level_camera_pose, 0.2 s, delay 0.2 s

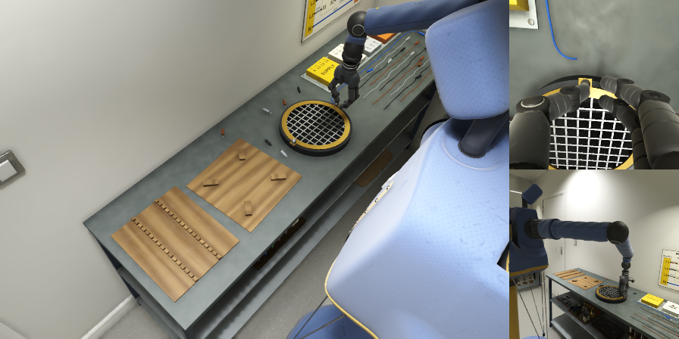R 366 1158 1277, -1 100 1, 74 2 -67, 13, tips 0 -18 175, 15 18 178, -15 18 178. Camera 1233, 0 79 62, 100 0 0
R591789569499600501574502433013t500500500i500500500m500500500

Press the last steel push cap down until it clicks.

R590789571500600500574500433017t500496503
